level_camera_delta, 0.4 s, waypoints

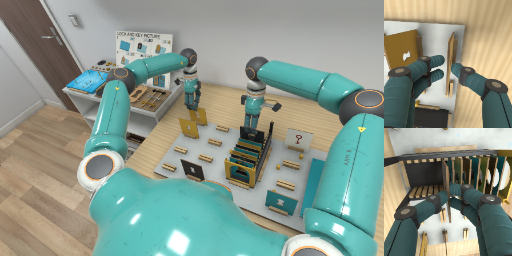R 125 611 566, -5 99 -9, -47 -10 -87, 0, tips 0 -7 145, 12 7 146, -12 7 146. L -95 667 801, -4 99 -10, 47 11 87, 9, tips 0 13 144, 12 -13 146, -12 -13 146. Base. Camera 798, -11 71 70, 99 16 0

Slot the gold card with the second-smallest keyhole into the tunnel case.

R501541500t500520488i500483491m500484492 L501502500500500500491t500494501i500508501m500508501 B500500500
